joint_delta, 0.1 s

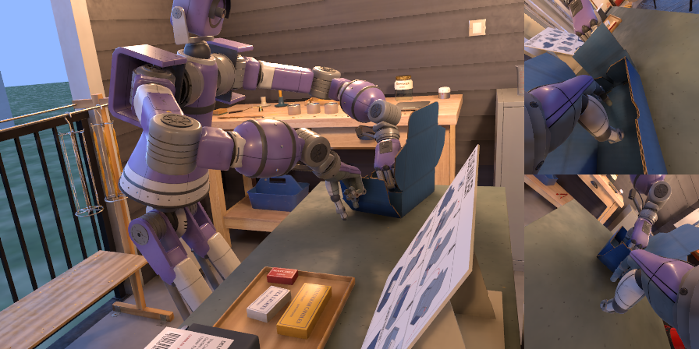R joints 91 51 -89 106 85 -36 -31, 479 -81 53, 20 7 -98, 21 97 11, 27, tips 15 19 125, 15 78 126, 7 44 74, -10 40 66. L joints 94 42 -91 84 105 -44 -61, 540 108 31, 18 0 -98, -6 100 -1, 36, tips 15 -12 124, 15 -82 126, 7 -43 74, -10 -40 66. Torso joints 469. Base. Camera 763 -1093 468, -43 86 -28, 90 41 -11

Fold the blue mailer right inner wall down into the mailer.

R478558526513580525421499t500499500i500497500m500500500r500500500 L476502536438558443378501t500501500i500499500m500500500r500500500 B500500500
